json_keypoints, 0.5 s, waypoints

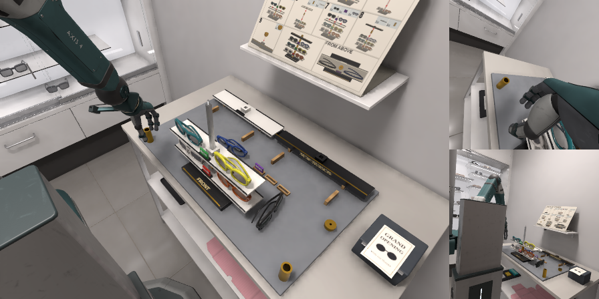R 296 -377 150, -13 3 -99, 61 -78 -11, 46, tips 15 16 124, 22 77 126, 4 77 126. Base. Camera -362 -162 712, 55 -44 -71, -65 -76 -3
{"arm": {"points": [311.2, -381.2, 268.7, 275.5, -351.3, 153.3, 315.9, -403.0, 146.3], "thumb": [15.5, 16.2, 124.5], "index": [21.7, 77.1, 125.7], "middle": [4.1, 77.1, 125.7]}, "base": [0.0, 0.0, 0.000]}

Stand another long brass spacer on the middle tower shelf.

{"arm": {"points": [405.6, -343.6, 220.1, 358.0, -389.1, 114.5, 421.1, -408.4, 115.0], "thumb": [15.6, 16.1, 124.5]}, "base": [-0.2, 0.0, 0.000]}
